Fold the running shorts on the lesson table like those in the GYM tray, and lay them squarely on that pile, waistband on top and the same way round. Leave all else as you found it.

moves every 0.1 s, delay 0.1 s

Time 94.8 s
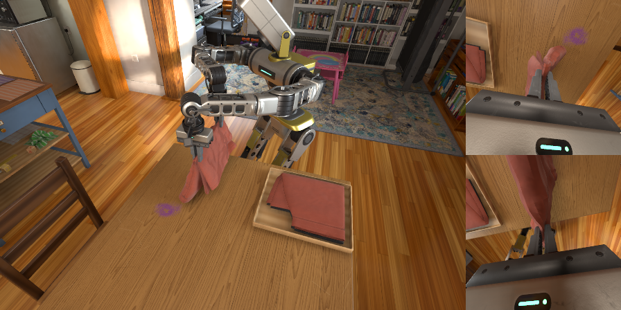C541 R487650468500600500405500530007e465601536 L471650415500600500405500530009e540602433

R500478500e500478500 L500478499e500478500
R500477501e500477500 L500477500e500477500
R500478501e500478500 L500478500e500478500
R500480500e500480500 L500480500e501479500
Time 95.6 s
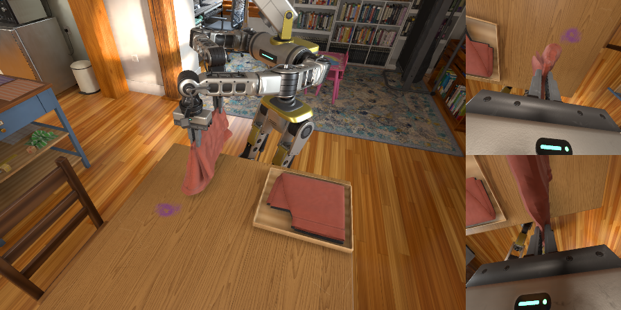C541 R487634468500600500405500530007e465584536 L471634415500600500405500530009e540585433

hold
hold
hold
L500499500
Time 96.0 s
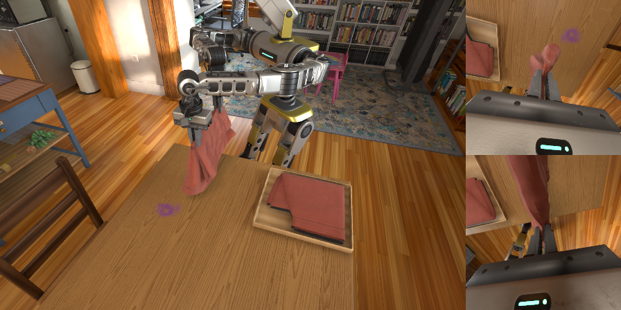C541 R487634468500600500405500530007e465584536 L471634415500600500405500530009e540585433

hold
hold
hold
hold
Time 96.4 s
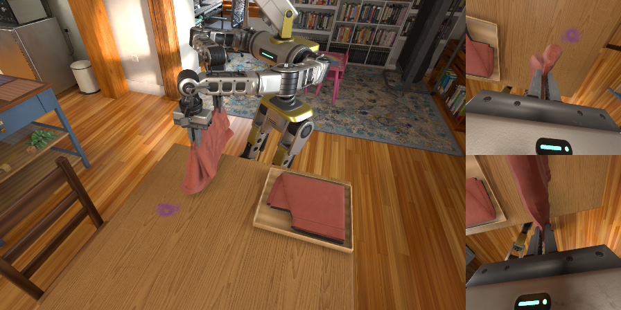C541 R487633468500600500405500530007e465584536 L471633415500600500405500530009e540585433

hold
hold
hold
hold
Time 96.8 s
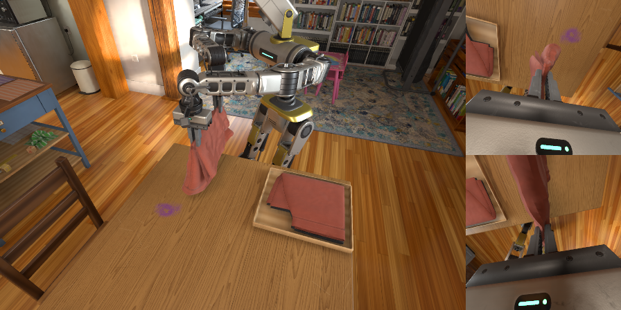C541 R487633468500600500405500530007e465584536 L471633415500600500405500530009e540585433

hold
hold
hold
hold
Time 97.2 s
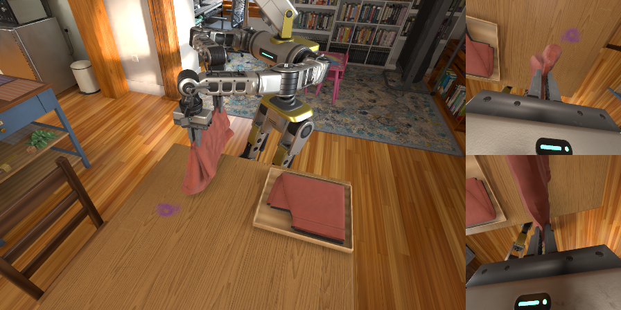C541 R487633468500600500405500530007e465584536 L471633415500600500405500530009e540585433

hold
hold
hold
hold
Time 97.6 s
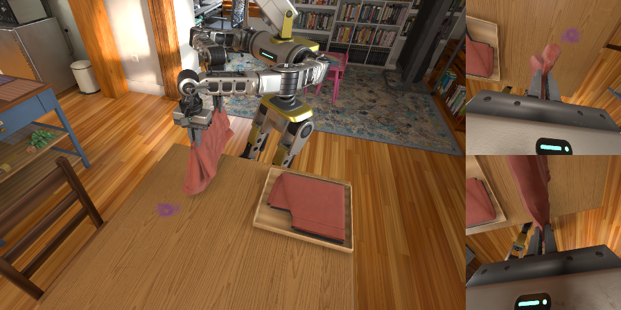C541 R487633468500600500405500530007e465584536 L471633415500600500405500530009e540585433

B500500501
B500500507
B500500516
B500500527
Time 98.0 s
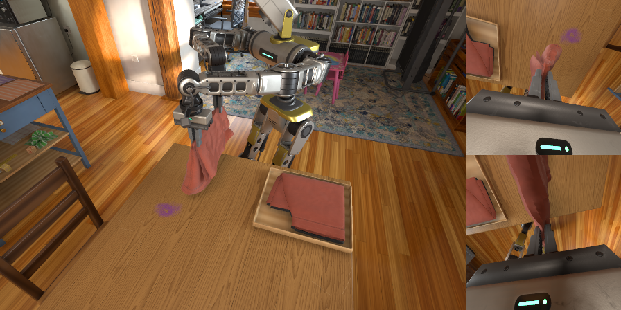C541 R488633467500600500404500530007e465584536 L472633414500600500404500530009e541585432

L501499499 B500500537
R501500500 B500500546
L501499499 B500500554
R502499500 B500500561
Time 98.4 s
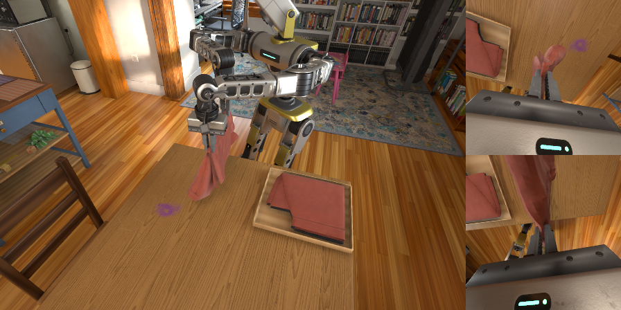C541 R496633460500600500402500520007e467584526 L486633406500600500402500519009e553585431

R501499500500499500500 L501500500 B500500568
R501499500 L501500500 B500500573
B500500577
L501499500 B500500580
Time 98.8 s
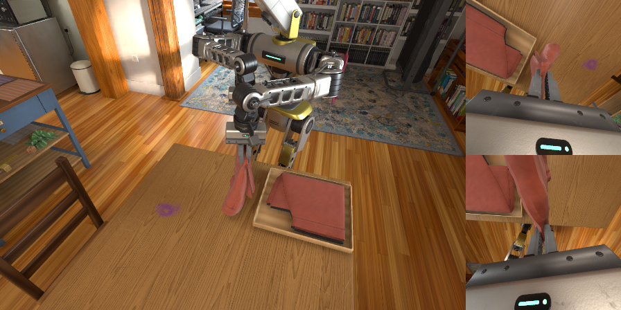C541 R515633448500600500400500499007e473584507 L515634393500600500400500500009e576585431

B500500581
B500500581
B500500579
B500500576
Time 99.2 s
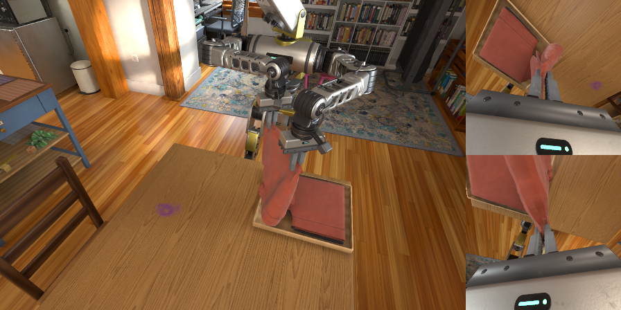C541 R539633440500600500403500475007e485584486 L553633386500600500403500476008e603585438

B500500572
B500500567
B500500560
B500500552
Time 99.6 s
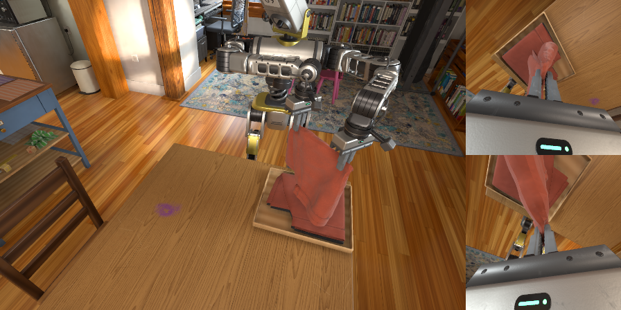C541 R563633437500600500411500455007e499584471 L588633388500600500411500455008e626585449

L499499500 B500500544
R499500500 B500500535
L499500499 B500500525
L499500499 B500500515
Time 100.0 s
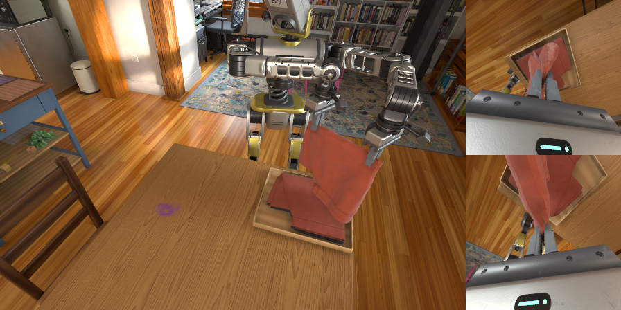C541 R577633438500600500418500443007e510584463 L609633393500600500418500443008e638585459

R498500500 L498500500
hold
L499499500
hold
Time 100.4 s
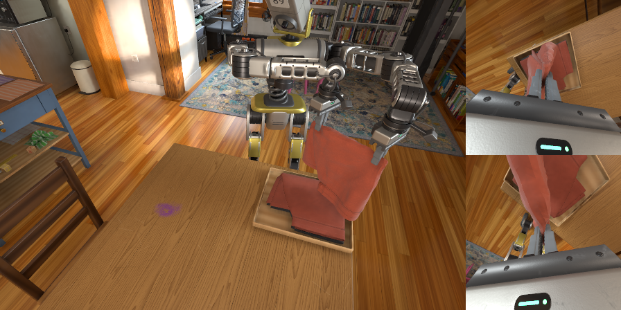C541 R580634438500600500419500441007e511584462 L613634394500600500419500441008e640585460

hold
hold
hold
hold
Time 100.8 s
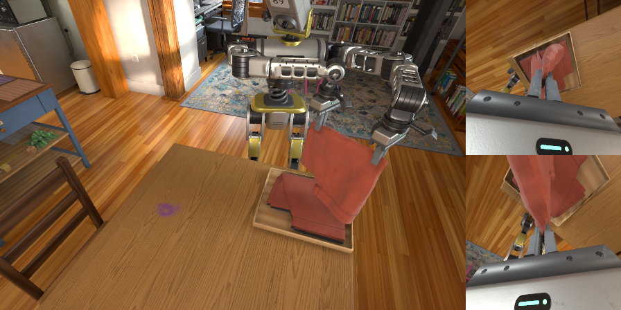C541 R580634438500600500419500441007e511584462 L612633394500600500419500441008e640585460

hold
hold
hold
hold
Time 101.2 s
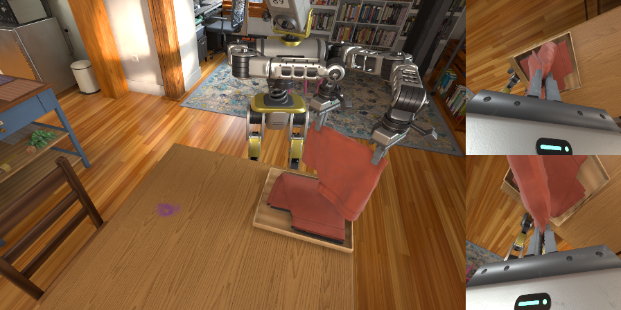C541 R580634438500600500419500441007e511584462 L613633394500600500419500441008e640585460

hold
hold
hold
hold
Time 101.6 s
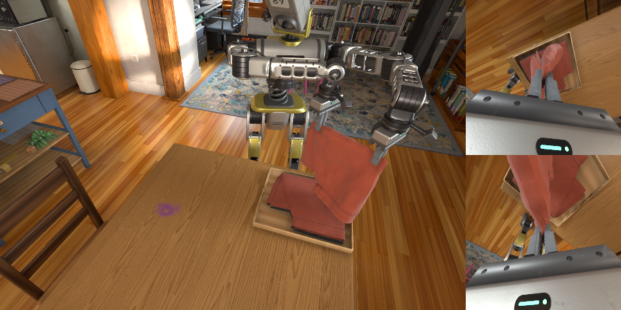C541 R580634438500600500419500441007e511584462 L613633394500600500419500441008e640585460

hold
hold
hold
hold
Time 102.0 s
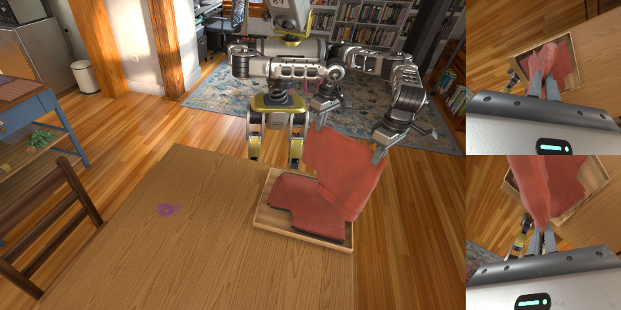C541 R580634438500600500419500441007e511584462 L613633394500600500419500441008e640585460

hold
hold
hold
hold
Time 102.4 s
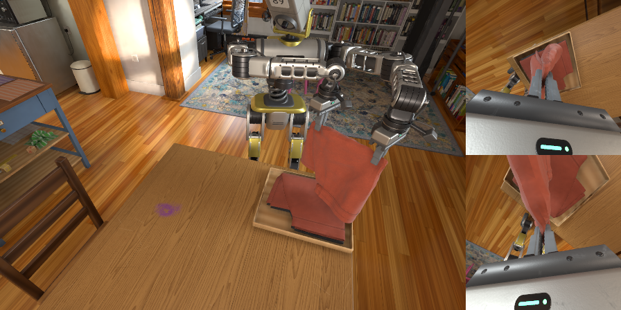C541 R580634438500600500419500441007e511584462 L613633394500600500419500441008e640585460

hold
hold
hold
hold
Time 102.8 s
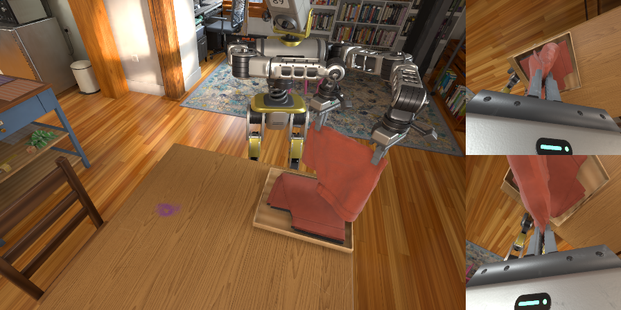C541 R580634438500600500419500441007e511584462 L613633394500600500419500441008e640585460

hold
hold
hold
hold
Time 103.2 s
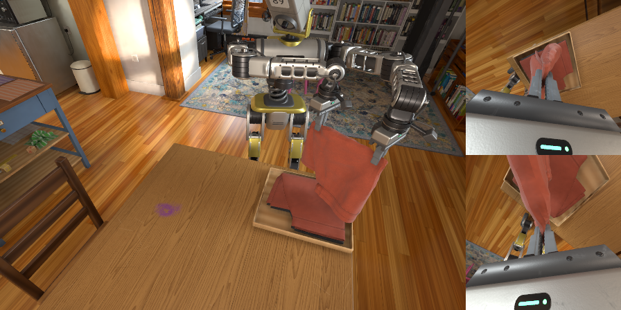C541 R580634438500600500419500441007e511584462 L613633394500600500419500441008e640585460

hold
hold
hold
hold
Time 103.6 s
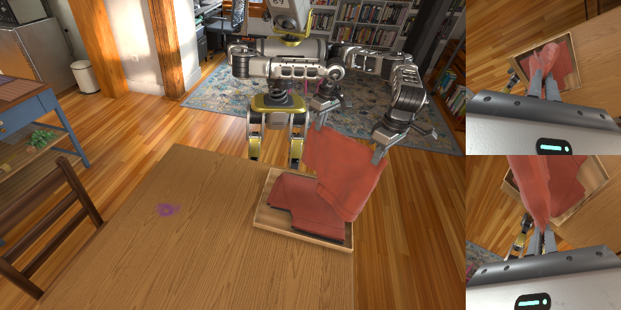C541 R580634438500600500419500441007e511584462 L613633394500600500419500441008e640585460

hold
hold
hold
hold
R491500489498496503500 L496500493497496503500
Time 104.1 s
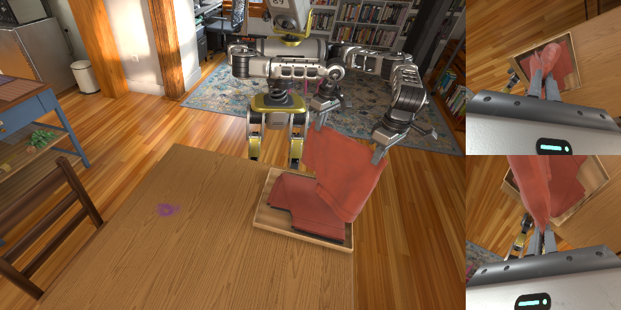C541 R580634438500600500419500441007e511584462 L613633394500600500419500441008e640585460

R482501478495493506500 L493501485495492506500
R478501473494492508500 L491501482494491507500
R478500473494492508500 L491501483494491507500
R479500473493492507500 L491500483493491507500
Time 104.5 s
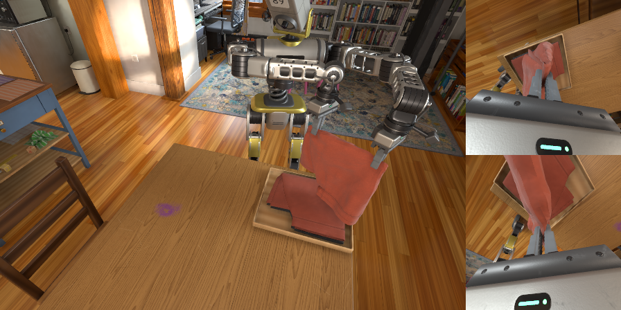C541 R574634431493600494425491435007e511583462 L610634389493600494425491435008e638586460

R479501472493491507500 L491500483493492507500
R479501472493491507500 L491500483493492507500
R479500472493492506500e496497500 L491501484493492506500
R479501472493492506500e495496501 L490501484493491506500
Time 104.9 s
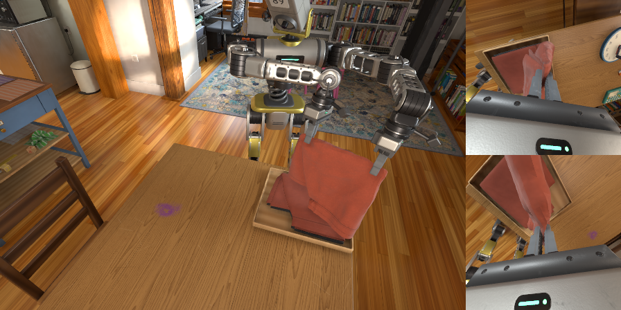C541 R565634419485597483435477427007e510583462 L606634382485597483435477428008e637588459

R480501472493492506500 L490500484492491506500
R480500472492492506500 L490500484492492506500
R480500472492492506500 L490500484492492506500
R480501472492491505500 L489501485492492505500
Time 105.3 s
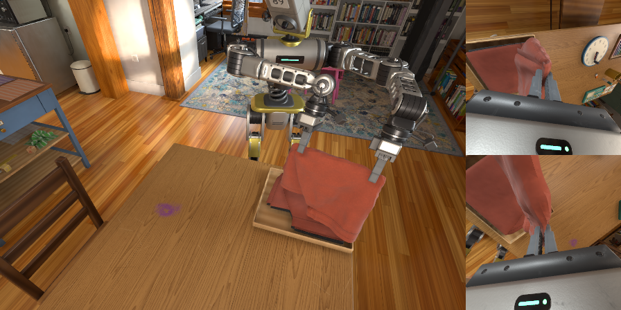C541 R557635406480593471447464423007e507582462 L602635375480593470447464423008e637590459

R481501472492491505500 L489501485492491505500
R481500472492492505500 L490500485491491505500e501500499
R481500471491492505500 L490500485491492505500
R481501471491492504500 L489500485491492504500
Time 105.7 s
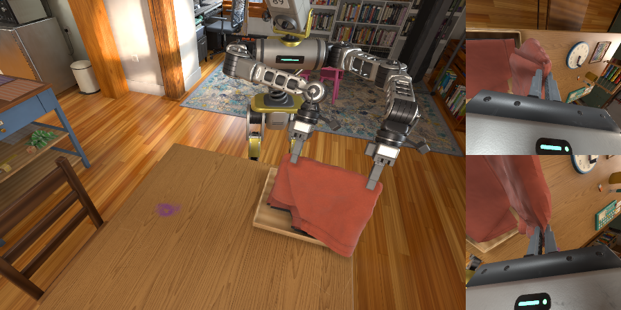C541 R549635394478588457459452422007e504583462 L598635368478587457460451422008e637591459

R481502471491492504500 L488501485491492504500
R481501471491492504500e492503500 L488500485491492504500
R484500473492492503500e493503500 L490500486492492504500
R490499483495495502500e496502500 L493500492495495502500
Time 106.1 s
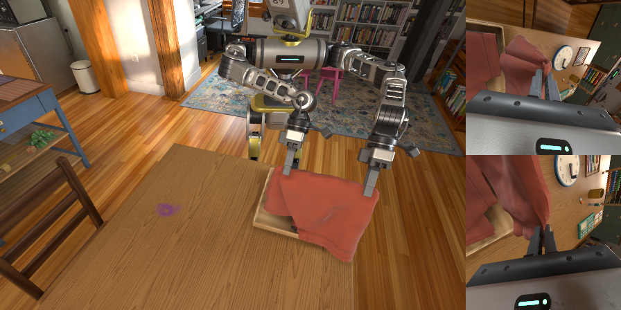C541 R541636381479580444472440425007e500585461 L593636361479580443472439426008e635592458

R496499494e498500501 L498500497
R500499500
R501499501499500500500
hold
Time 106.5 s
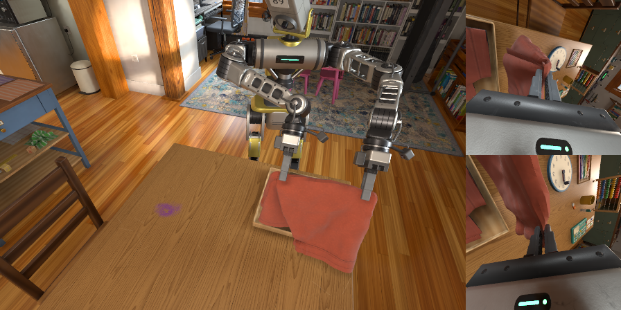C541 R538636376480577439476436427007e499586461 L591636359480577439476436427008e634593458

hold
hold
hold
hold
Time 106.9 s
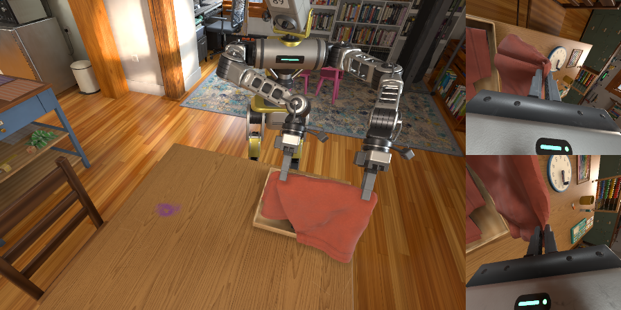C541 R538636376480577439476436427007e499586461 L591636359480577439476436427008e634593458

R499499501
hold
hold
hold
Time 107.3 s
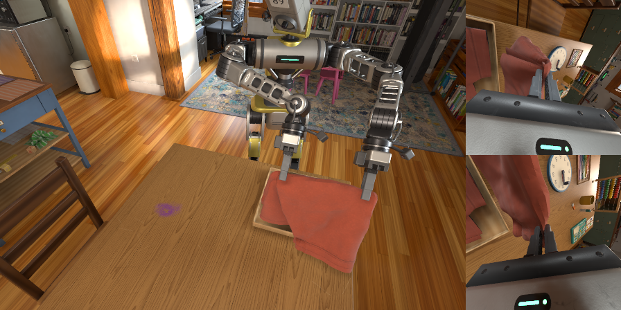C541 R538636377480577439476436427007e499586461 L591636359480577439476436427008e634593458

hold
hold
hold
hold
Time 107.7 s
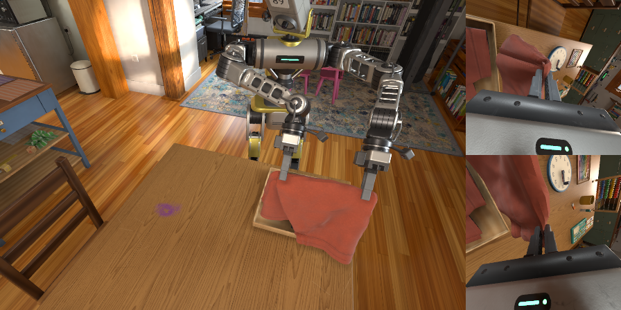C541 R538636377480577439476436427007e499586461 L591636359480577439476436427008e634593458

hold
hold
hold
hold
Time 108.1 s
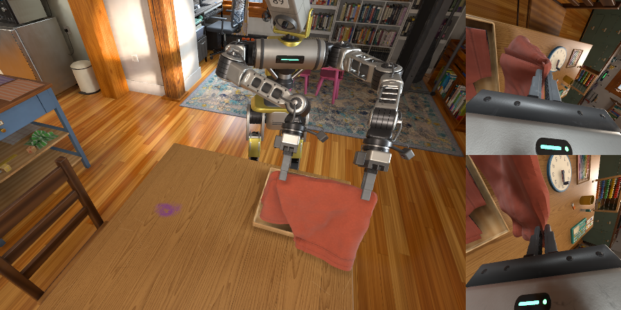C541 R538636377480577439476436427007e499586461 L591636359480577439476436427008e634593458

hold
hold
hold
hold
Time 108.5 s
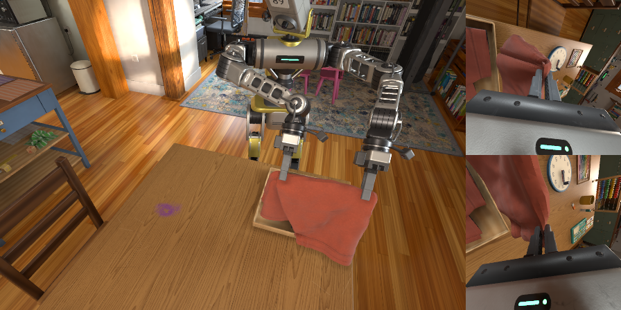C541 R538636377480577439476436427007e499586461 L591636359480577439476436427008e634593458

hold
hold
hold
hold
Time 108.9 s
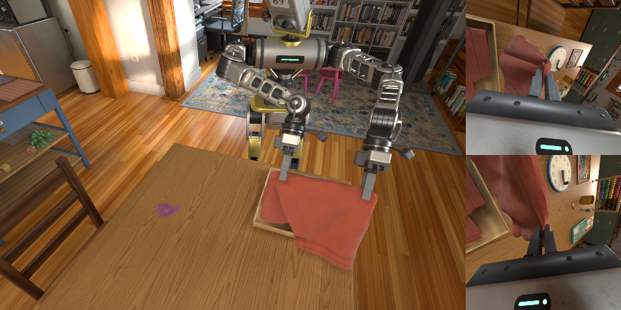C541 R538636377480577439476436427007e499586461 L591636359480577439476436427008e634593458

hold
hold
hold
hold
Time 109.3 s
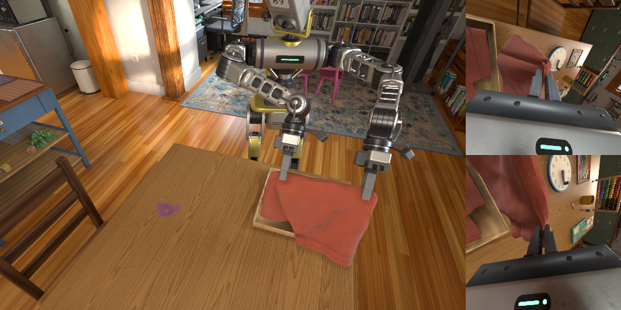C541 R538636377480577439476436427007e499586461 L591636359480577439476436427008e634593458

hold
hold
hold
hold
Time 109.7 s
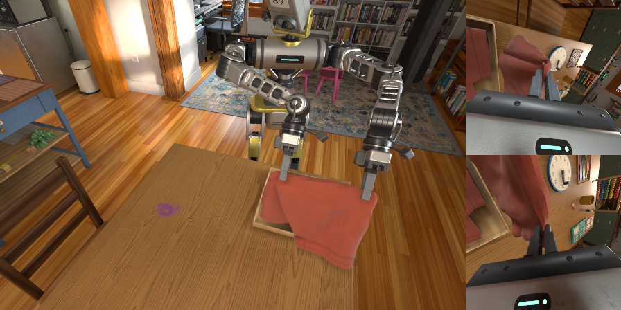C541 R538636377480577439476436427007e499586461 L591636359480577439476436427008e634593458

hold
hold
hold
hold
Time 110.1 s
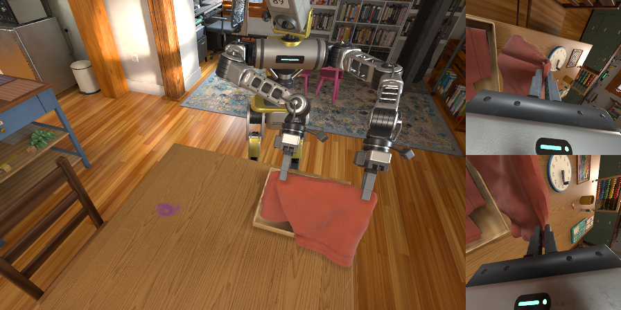C541 R538636377480577439476436427007e499586461 L591636359480577439476436427008e634593458

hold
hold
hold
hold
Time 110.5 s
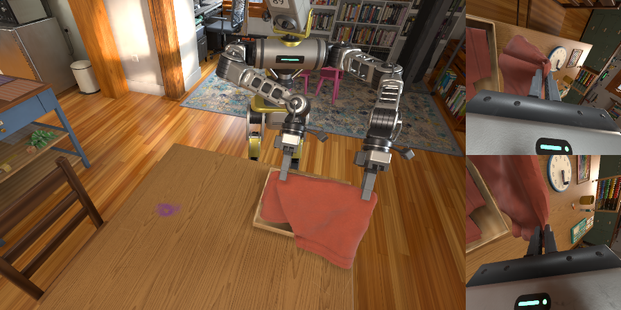C541 R538636377480577439476436427007e499586461 L591636359480577439476436427008e634593458

R501512504499500501500 L502512504498499501500
R502525508497500501500 L503525507497499501500
R504531510497500501500 L504531510497500501500e519510504
R503528510497500501500 L504528510497500501500e517506505
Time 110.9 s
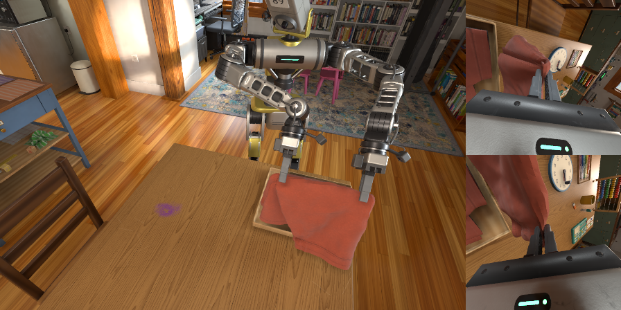C541 R539641378480575438477434428007e498588461 L592641361480575438477434428008e637595458

R504526512497500502500 L505526512496500501500
R504525514497500502500 L505525513497500501500
R505522514497500501500 L505523514498500501500
R504521515 L505521515498500501500
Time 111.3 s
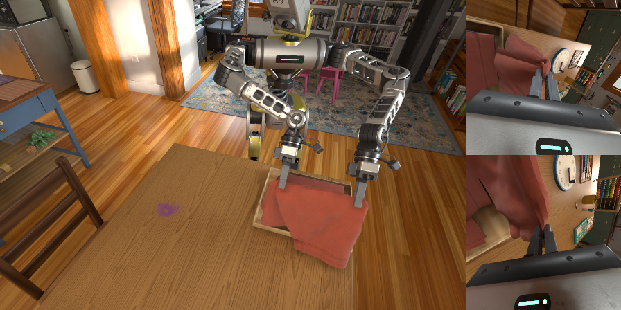C541 R541653383479572434478431431007e497592461 L593653366479572434477431431008e644598461

R505518516498500501500e500504500 L506518516497500501500
R506516517498500501500e501503500 L506516517
R507514519498500501500e501503500 L507514519498500501500
R507513521 L508513520
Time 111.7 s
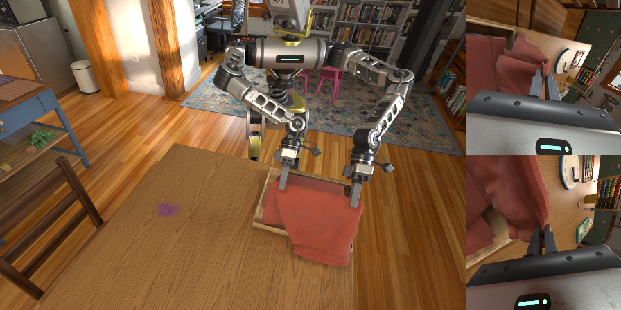C541 R543661390478570432478428434007e497595461 L595661373478570432478428434008e651601464

R507512522499500501500 L508512522e516504509
R508512523498500501500 L508512523498499500500e517506511
R508513523 L508513522
R508514523498500501500 L508515522498500501500
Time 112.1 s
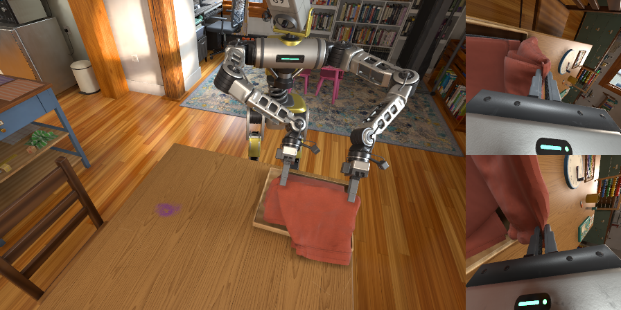C541 R546666399478568430479427435007e498596460 L598666382478568430479427435008e659604468

R507514522 L508514522e518520516
R507516522498500501500 L508515522498500501500e517526518
R508517522 L508516522497500501500e517525520
R508517522498501501500 L508517522497500501500e515525521
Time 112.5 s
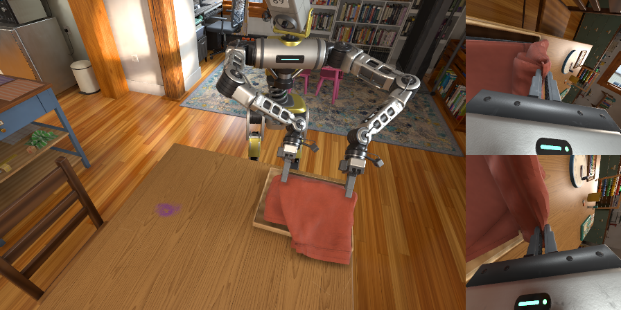C541 R549673409477566428480425437007e500601460 L601673392477566429479425437008e666612475

R507517523498501501500 L508517522498500501500e513527523
R508518523497500501500 L509518522498500501500e512527525
R508519523497500501500 L509519523497500501500e511525526
R507518522498500501500 L508518522e509522525
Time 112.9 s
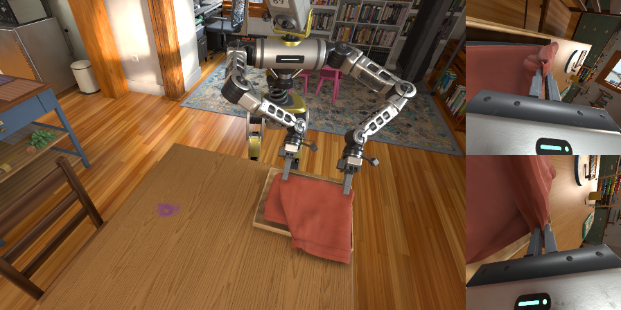C541 R552680419476563426480423440007e504606460 L605680401476564427480423440008e672623485

R505510514 L505510513498500500500e505514516
L502503504
L500500500
hold
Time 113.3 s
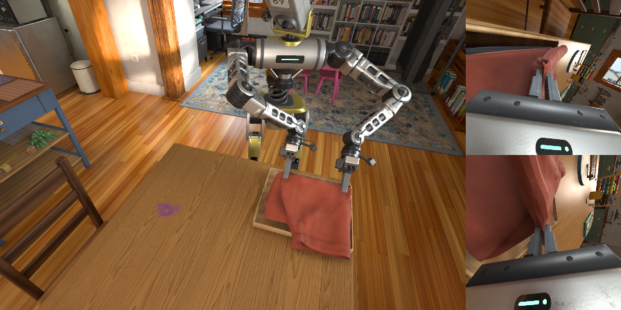C541 R554685425476562425481421441007e508611461 L607685407475561425481421442008e674629492

hold
hold
R502507508499500501500 L503506509499500501500
R506514517498500501500 L506513517498500501500e505513519
R508516521497500501500 L508516520498500501500e506517525
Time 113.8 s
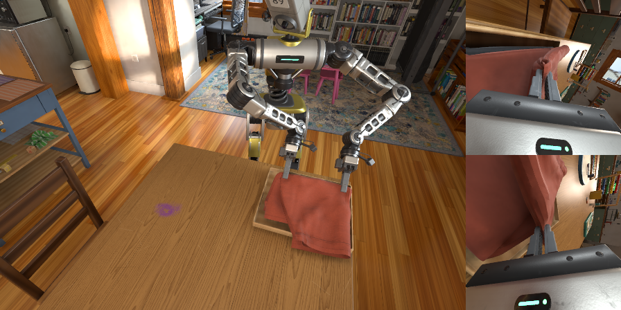C541 R555687427475561425481421442007e509612461 L607687410475561425481421442008e674630493

R507514518497500501500 L507515518498500501500e504516524
R505513516 L506513517498500501500e503513522
R505512516499500500500 L506512516498499500500e503512521
R505511515499500500500 L506510514e502511519
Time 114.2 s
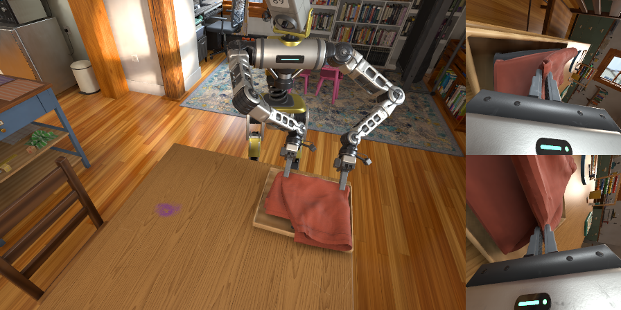C541 R557693435475558423482419444007e514618463 L610693418475558423482419445008e676636503

R505509513499500501500 L505509512499500500500e501509517
R504507511 L504507511e501506515
R503506510 L504506510e501505513
R503506509 L503506509e501504511
